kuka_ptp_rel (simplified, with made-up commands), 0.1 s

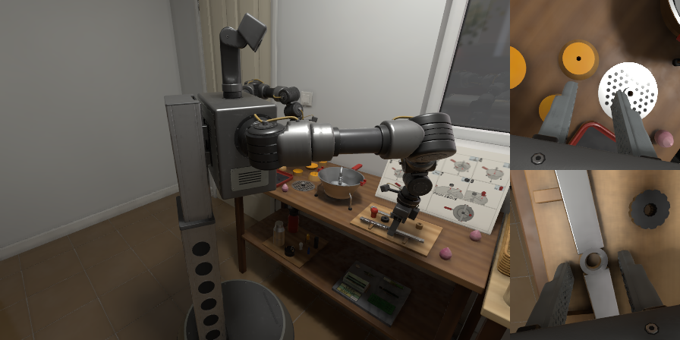R joints 96 26 -129 81 -50 20 -154, 569 -252 25, -9 14 -99, 85 52 0, 44. L joints 99 56 -98 124 -67 -6 -63, 498 281 174, 29 -25 -93, -64 -76 0, 34. Torso joints 710. Base. Camera -154 -835 623, 28 87 -41, 95 -32 -2

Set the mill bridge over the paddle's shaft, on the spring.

R: PTP_REL {A1 0.02, A2 -0.04, A3 -0.01, A4 -0.04, A5 -0.04, A6 0.05, A7 -0.01}
R: GRIP(12.5)
